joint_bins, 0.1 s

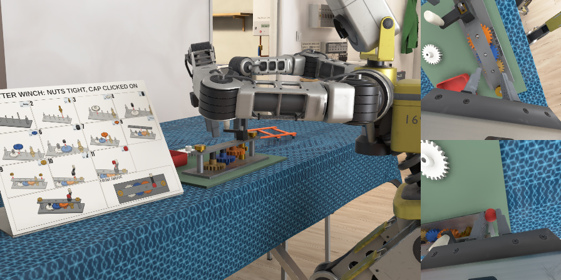R joints 101 37 -95 98 -81 90 -106, 453 -144 73, 0 0 -100, -22 -98 0, 23. L joints 92 34 -74 95 102 -96 -77, 445 93 123, -5 -22 -97, -64 75 -14, 41. Torso joints 238. Base. Camera -129 1415 367, 40 -90 -19, -92 -40 0

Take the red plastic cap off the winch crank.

122 130 126 130 122 122 128 0 127 129 129 129 124 124 88 96 129 128 128 128
